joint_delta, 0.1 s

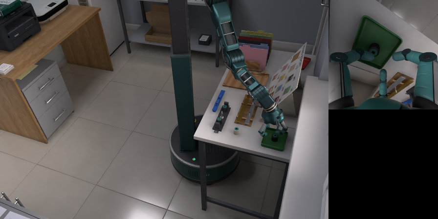R joints 70 36 55 31 -66 126, 313 -487 813, 0 1 -100, -92 38 1, 47, tips 0 -32 136, 27 16 137, -28 16 136. Torso joints 695. Base. Camera -30 -1585 1986, -11 74 -67, 99 5 -11

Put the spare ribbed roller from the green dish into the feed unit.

R480530443497542510499t500500500i500500500m500500500 B500500500
